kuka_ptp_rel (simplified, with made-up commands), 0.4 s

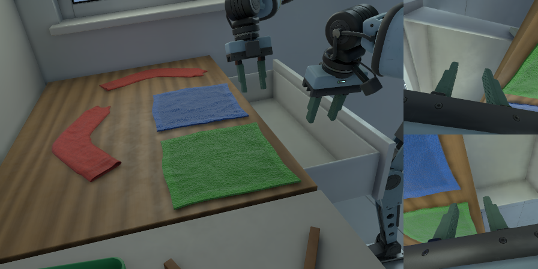R joints 79 27 -69 80 78 -78 -43, 541 -98 881, 0 34 -94, -100 0 0, 42. L joints 73 32 -73 105 63 -80 -24, 445 82 862, 7 -24 -97, 100 -1 7, 42. Torso joints 474. Base. Camera 806 671 1225, -12 -85 -51, -97 20 -10

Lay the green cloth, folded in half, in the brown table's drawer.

R: PTP_REL {A1 0.19, A2 -6.94, A3 -1.24, A4 -3.34, A5 -2.52, A6 1.42, A7 3.46}
L: PTP_REL {A1 4.24, A2 2.87, A3 3.56, A4 -15.53, A5 9.71, A6 -1.79, A7 -17.39}
